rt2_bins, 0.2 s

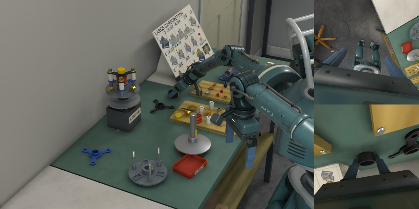R 188 -882 19, 43 -48 -76, 75 66 0, 49. L 340 93 393, 0 0 -100, 0 -100 0, 110. Base. Camera 867 1052 1198, -25 -82 -52, -95 31 -2

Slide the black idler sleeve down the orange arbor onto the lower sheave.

0 129 128 132 128 128 128 157 128 128 128 128 128 128 0 128 128 128
